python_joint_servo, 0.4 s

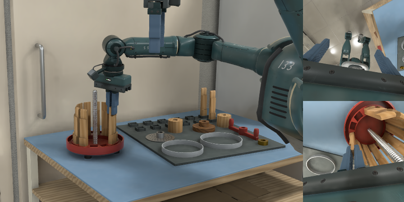R joints 98 45 -98 68 -90 91 -45, 574 -354 151, 4 -9 -99, 92 -38 7, 6. L joints 150 25 -119 87 -38 98 -129, 397 125 415, 0 0 -100, 0 -100 0, 110. Torso joints 397. Base. Camera 326 1071 508, 8 -97 -22, -100 -9 2
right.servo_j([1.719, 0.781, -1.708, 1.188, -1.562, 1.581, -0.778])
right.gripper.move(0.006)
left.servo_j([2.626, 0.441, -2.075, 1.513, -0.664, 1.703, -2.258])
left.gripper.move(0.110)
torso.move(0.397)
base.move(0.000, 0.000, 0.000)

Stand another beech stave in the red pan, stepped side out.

right.servo_j([1.688, 0.761, -1.686, 1.061, -1.502, 1.586, -0.883])
right.gripper.move(0.000)
